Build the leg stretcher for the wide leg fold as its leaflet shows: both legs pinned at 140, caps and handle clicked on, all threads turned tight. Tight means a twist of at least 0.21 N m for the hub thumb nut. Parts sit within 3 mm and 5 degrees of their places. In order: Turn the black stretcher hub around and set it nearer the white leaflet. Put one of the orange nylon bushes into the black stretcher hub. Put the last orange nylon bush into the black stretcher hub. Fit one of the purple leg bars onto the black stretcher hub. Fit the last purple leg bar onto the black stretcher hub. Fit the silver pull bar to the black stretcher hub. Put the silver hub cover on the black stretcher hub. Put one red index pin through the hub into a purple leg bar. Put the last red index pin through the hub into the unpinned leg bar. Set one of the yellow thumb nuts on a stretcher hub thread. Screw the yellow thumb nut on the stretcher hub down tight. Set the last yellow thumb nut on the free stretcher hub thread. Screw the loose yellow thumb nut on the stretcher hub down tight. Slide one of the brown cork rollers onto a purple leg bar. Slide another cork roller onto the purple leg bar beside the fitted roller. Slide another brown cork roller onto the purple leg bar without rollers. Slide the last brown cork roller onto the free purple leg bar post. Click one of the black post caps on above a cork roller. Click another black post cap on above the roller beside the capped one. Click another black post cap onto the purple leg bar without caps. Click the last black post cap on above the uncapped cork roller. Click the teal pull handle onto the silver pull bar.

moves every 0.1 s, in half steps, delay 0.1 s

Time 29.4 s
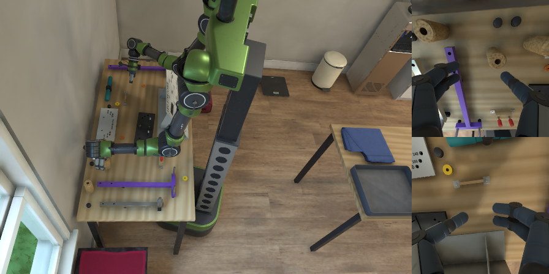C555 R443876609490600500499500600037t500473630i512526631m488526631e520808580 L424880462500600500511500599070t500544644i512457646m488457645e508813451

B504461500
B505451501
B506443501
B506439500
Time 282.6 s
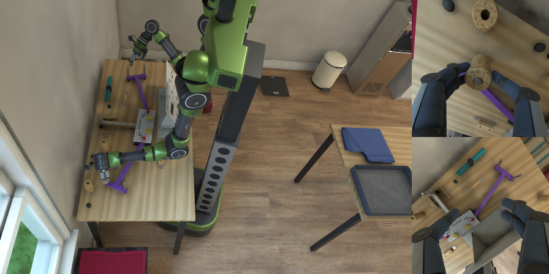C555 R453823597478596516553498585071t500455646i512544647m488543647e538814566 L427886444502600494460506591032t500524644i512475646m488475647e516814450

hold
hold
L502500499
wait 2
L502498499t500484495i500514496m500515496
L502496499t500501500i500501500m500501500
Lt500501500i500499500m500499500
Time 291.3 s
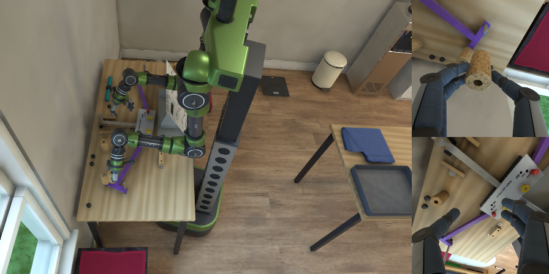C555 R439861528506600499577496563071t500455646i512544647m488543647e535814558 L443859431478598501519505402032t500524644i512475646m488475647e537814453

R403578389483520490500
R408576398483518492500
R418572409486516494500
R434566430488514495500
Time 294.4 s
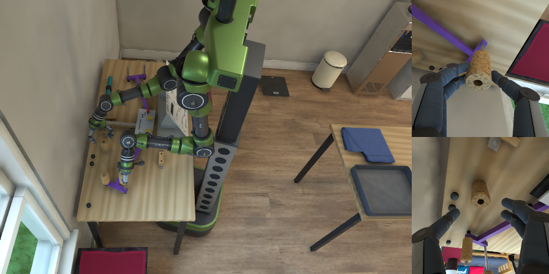C555 R415885500513598484587496550071t500455646i512544647m488543647e500800544 L454864433481598502520505402032t500524644i512475646m488475647e548812453

L502532501
L502548501
L502562501
L502576501
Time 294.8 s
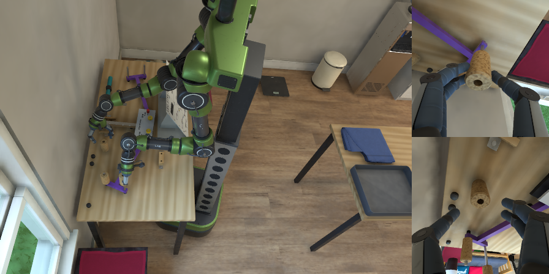C555 R415885500513598484587496550071t500455646i512544647m488543647e500800544 L454869433481598502520506402032t500524644i512475646m488475647e548812453

L502580501
L502574501
L502562501
L504544501
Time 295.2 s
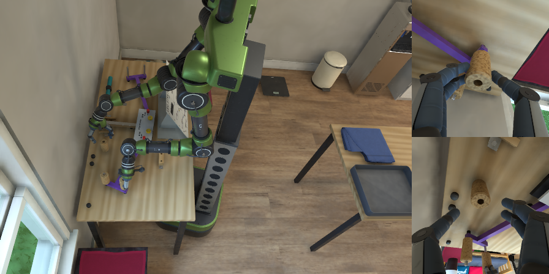C555 R415885500513598484587496550071t500455646i512544647m488543647e500800544 L454881433481598502520506402032t500524644i512475646m488475647e547812453

L502530499
L502516499
hold
hold
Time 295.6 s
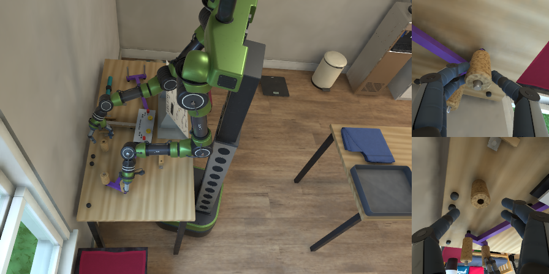C555 R415885500513598484587496550071t500455646i512544647m488543647e500800544 L454887433481598502520506402032t500524644i512475646m488475647e546812453

hold
L502498501
hold
hold
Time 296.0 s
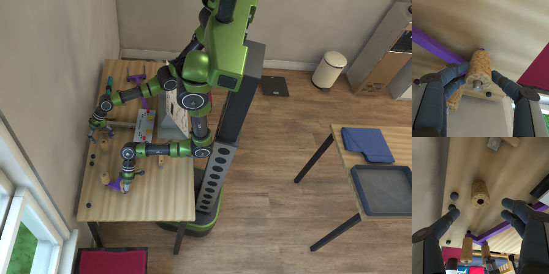C555 R415885500513598484587496550071t500455646i512544647m488543647e500800544 L454888433481598502520506402032t500524644i512475646m488475647e546812453

L504498501
L506498500500498500500i500528489m500528488
hold
L506498500
L508498500
hold
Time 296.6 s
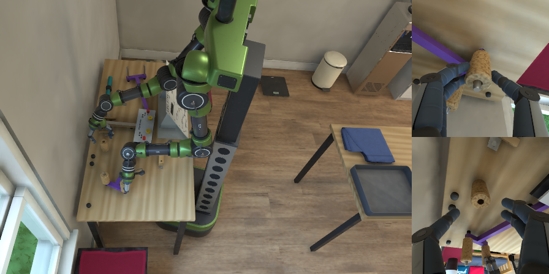C555 R415885500513598484587496550071t500455646i512544647m488543647e500800544 L455888433481598502521506402032t500524644i512475646m488475646e546812453

hold
L508498500
L510498499500498500500
hold
L512498499t500471488m500529488
hold
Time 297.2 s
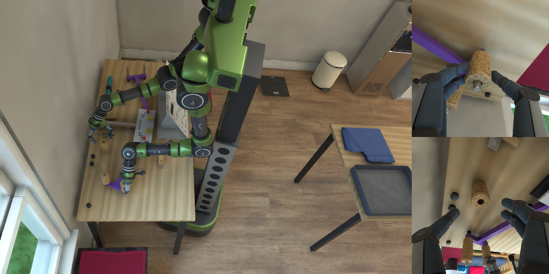C555 R415885500514598484587496550071t500455646i512544647m488543647e500800544 L455888432481598502522506403032t500524644i512475646m488475646e546812453

hold
hold
R513498509501492502500t500508500i500492500m500492500
R526498519501484502500t500512500i500488500m500488500
R545500535503470503500t500512500i500488500m500488500
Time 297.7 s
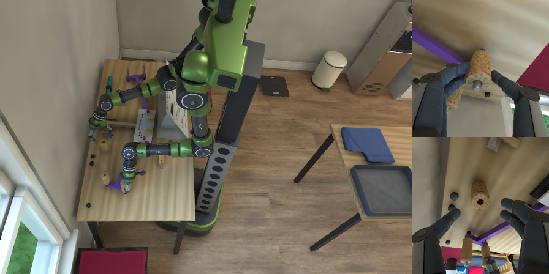C555 R416885501514598484586497551064t500459646i512540647m488540647e501800544 L455888432481598502522506403032t500524644i512475646m488475646e547812453

R561500547504460505500t500512500i500488500m500488500
R575500559506448507500t500512500i500488500m500488500
R584500567507442508500t500512500i500487500m500487500
R589500570505436509500t500512500i500487500m500487500
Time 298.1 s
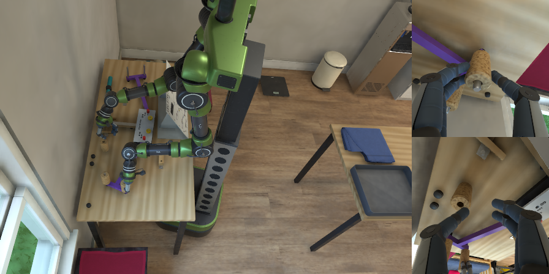C555 R425886509514599490573497569034t500474646i512526647m488525647e509805548 L455888432481598502522506403032t500524644i512475646m488475647e547812453

R591502571505436509500t500512500i500487500m500487500
R593502571502434508500t500505499i500496499m500496499 L508500500
R594502573503436510500t500516493i500488495m500488495
R592504573503434510500t500504499i500496499m500496499
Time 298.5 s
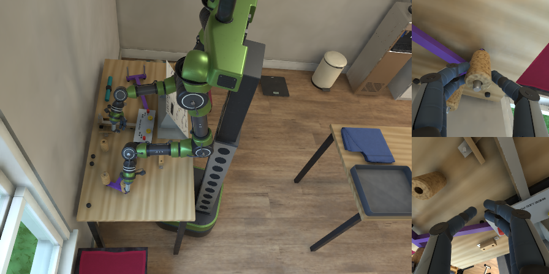C555 R439886520511599496544498590011t500486645i512514646m488513646e522811554 L455888432481598502522506403032t500524644i512475646m488475646e547812453

R592506573503434510500t500513494i500489496m500489496
R590508572501432510500t500518490i500484493m500484493
R588512568500432508500t500498502i500501501m500501501
R578516561498438509500t500497502i500502501m500502501
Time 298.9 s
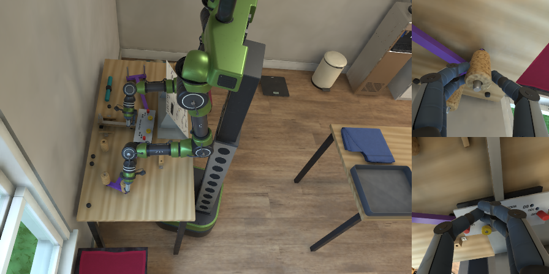C555 R453887532506600500510499600000t500498640i512504643m488504643e534814558 L455888432481598501522506403032t500524644i512475646m488475646e547812453

R567520551498444507500t500491505i500506503m500506503
R551520539498454507500
R537520527499464504500
R523516516499474504500m500502501
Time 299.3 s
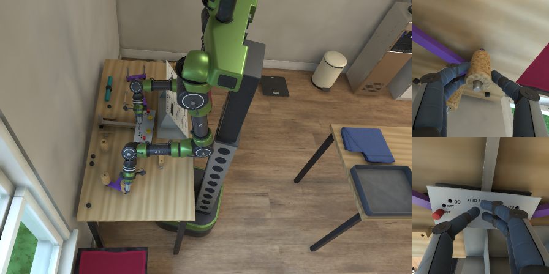C555 R463890540501600500480500598002t500490645i512509646m488509646e542814560 L455888432481598501522506403032t500524644i512475646m488475646e547812453

R515512510501482502500
hold
hold
R502500501
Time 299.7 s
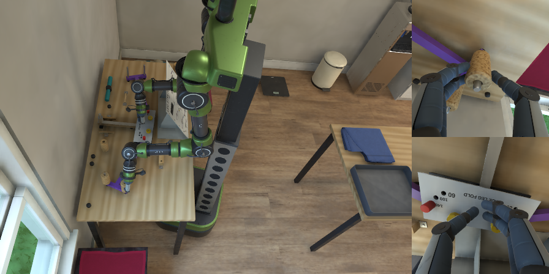C555 R465892542500600500470500595004t500489645i512510646m488510647e543815560 L455888432481598501522506403032t500524644i512475646m488475646e546812453

hold
hold
R500510500
R500520500
R500528500
